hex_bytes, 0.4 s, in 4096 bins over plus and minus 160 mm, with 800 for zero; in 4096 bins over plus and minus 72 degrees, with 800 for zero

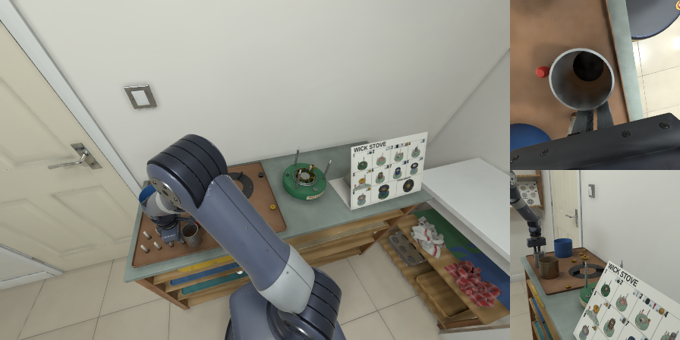R -291 690 314, 1 100 0, 27 0 -96, 9. Base. Head -16 45. Camera 747, 0 71 70, 100 0 0

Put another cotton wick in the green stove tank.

8057F9761800800800FFF800800800800800
